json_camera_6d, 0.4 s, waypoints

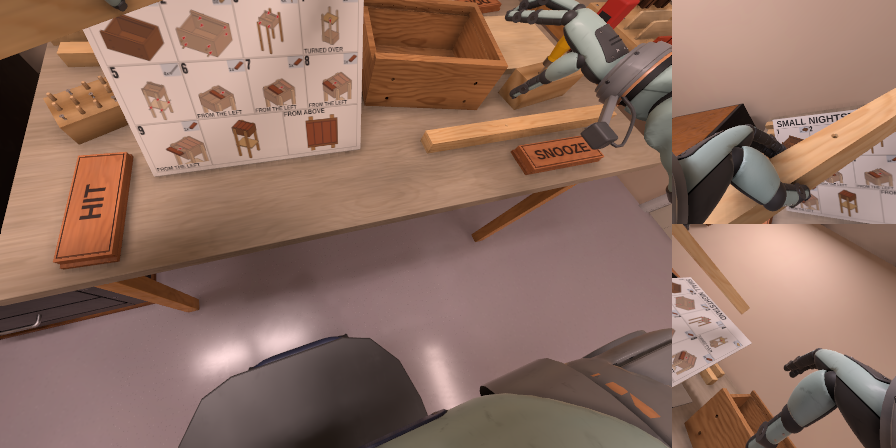R 256 -239 373, -45 -26 85, -31 -85 -43, 81, tips 13 -10 103, 18 89 104, 3 90 105. L -206 -202 220, 21 9 97, 73 65 -22, 34, tips 16 -13 104, 18 -60 105, 4 -60 105. Base. Head -19 47. Camera 1182, 10 -42 -90
{"right": {"position": [0.256, -0.239, 0.373], "rotation": [-0.836, 0.456, -0.305, -0.309, -0.851, -0.425], "gripper": 0.081, "thumb": [0.013, -0.010, 0.103], "index": [0.018, 0.089, 0.104], "middle": [0.003, 0.090, 0.105]}, "left": {"position": [-0.206, -0.202, 0.220], "rotation": [0.649, -0.757, -0.073, 0.731, 0.647, -0.216], "gripper": 0.034, "thumb": [0.016, -0.013, 0.104], "index": [0.018, -0.060, 0.105], "middle": [0.004, -0.060, 0.105]}, "base": [0.000, 0.000, 0.000], "head": [-0.329, 0.829]}

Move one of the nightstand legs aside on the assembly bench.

{"right": {"position": [0.256, -0.240, 0.373], "rotation": [-0.836, 0.456, -0.305, -0.309, -0.851, -0.424], "gripper": 0.081, "thumb": [0.013, -0.010, 0.103], "index": [0.018, 0.089, 0.104], "middle": [0.003, 0.090, 0.105]}, "left": {"position": [-0.300, -0.222, 0.190], "rotation": [0.528, -0.848, -0.044, 0.835, 0.528, -0.153], "gripper": 0.019, "thumb": [0.018, -0.046, 0.094], "index": [0.017, -0.038, 0.097], "middle": [0.004, -0.050, 0.102]}, "base": [0.000, 0.000, 0.000], "head": [-0.329, 0.829]}
